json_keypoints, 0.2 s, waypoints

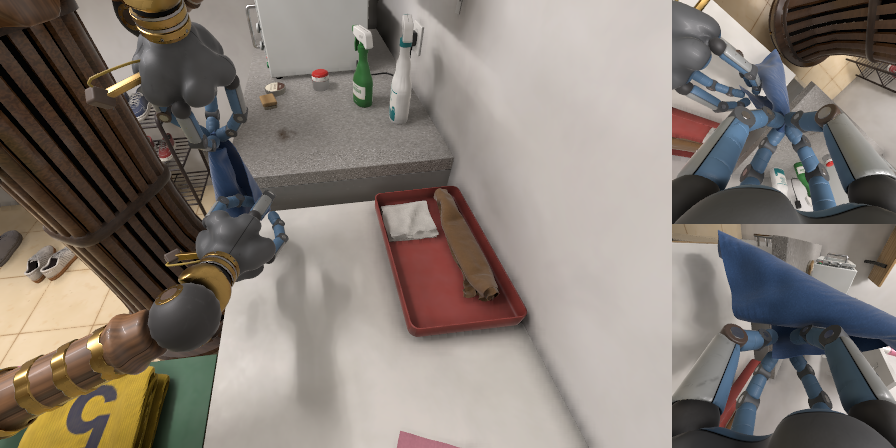R 520 -85 983, -22 93 -30, 51 37 78, 32, tips 0 -26 179, 26 0 179, 0 26 179, -26 0 179. L 464 -73 1141, -18 23 -96, -93 -36 8, 6, tips 0 14 175, 12 -1 174, -1 -12 174, -10 3 173. Base. Camera 834 -444 1419, -26 62 -74, 94 33 -5
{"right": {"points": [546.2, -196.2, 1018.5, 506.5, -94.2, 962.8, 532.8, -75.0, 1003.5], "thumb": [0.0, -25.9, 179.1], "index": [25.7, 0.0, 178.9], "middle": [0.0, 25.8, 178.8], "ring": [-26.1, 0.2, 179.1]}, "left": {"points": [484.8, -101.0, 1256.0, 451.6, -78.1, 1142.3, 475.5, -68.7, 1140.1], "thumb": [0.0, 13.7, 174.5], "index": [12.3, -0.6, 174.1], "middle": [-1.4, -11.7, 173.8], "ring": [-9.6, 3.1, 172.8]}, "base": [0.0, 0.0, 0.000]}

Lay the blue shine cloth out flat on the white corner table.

{"right": {"points": [545.9, -196.3, 1018.7, 507.8, -93.2, 965.5, 530.9, -76.4, 1001.1], "thumb": [0.0, -20.9, 179.1], "index": [20.7, 0.0, 178.8], "middle": [0.0, 20.8, 178.8], "ring": [-20.1, 0.2, 179.1]}, "left": {"points": [485.1, -100.5, 1255.8, 454.6, -76.5, 1141.8, 473.1, -69.2, 1140.1], "thumb": [0.0, 2.7, 167.4], "index": [-5.9, 0.3, 161.4], "middle": [-0.5, 5.3, 162.2], "ring": [5.1, -0.1, 161.9]}}
